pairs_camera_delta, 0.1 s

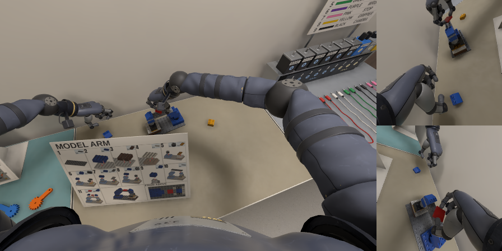R -127 -66 702, 0 53 85, -90 -37 24, 16, tips 18 25 107, 18 67 108, 6 45 63, -10 43 56, -22 42 51. L -390 -14 718, 0 54 84, -72 58 -37, 22, tips 16 -21 106, 17 -73 108, 6 -44 74, -10 -40 66, -21 -39 60. Base. Head 2 57. Camera 691, 0 -54 -84

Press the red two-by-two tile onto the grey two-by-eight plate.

R: position x=-5 y=-5 z=+1 rotation rx=+0.0 ry=+4.9 rz=+7.6 grip=-15 thumb thumb_x=+0 thumb_y=+11 thumb_z=-5 index index_x=+2 index_y=-12 index_z=-6 middle middle_x=+0 middle_y=+0 middle_z=+0 ring ring_x=+0 ring_y=+0 ring_z=+0 little little_x=+0 little_y=+0 little_z=+0 | L: position x=+0 y=+0 z=+0 grip=-1 thumb thumb_x=+1 thumb_y=+0 thumb_z=+1 index index_x=+0 index_y=+0 index_z=+0 middle middle_x=+0 middle_y=+0 middle_z=+0 ring ring_x=+0 ring_y=+0 ring_z=+0 little little_x=+0 little_y=+0 little_z=+0
